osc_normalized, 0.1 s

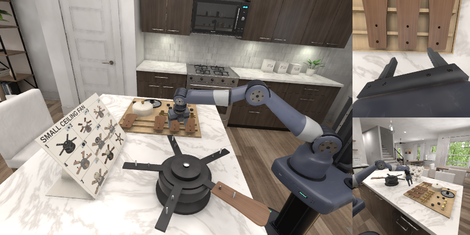R 559 -466 88, -12 -34 -93, -99 10 9, 84. Base. Camera 926 344 614, -35 -81 -47, -93 37 7

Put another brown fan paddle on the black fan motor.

[-0.002, -0.073, -0.055, -0.016, -0.029, -0.121, -0.52, 0.000, 0.000, 0.000]
